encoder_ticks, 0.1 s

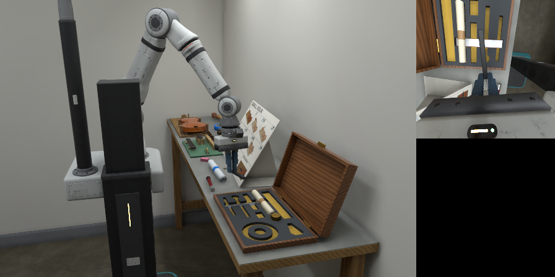R joints 123 23 122 -8 32 53, -200 -369 115, -10 -2 -100, -17 98 0, 9. Torso joints 551. Base. Camera -1338 -75 582, 94 -17 -29, -18 -98 -1
3449,2306,3431,1961,2412,2653,9,551,0,0,2048

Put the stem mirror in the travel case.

3502,2357,3360,1950,2431,2675,0,551,0,0,2048
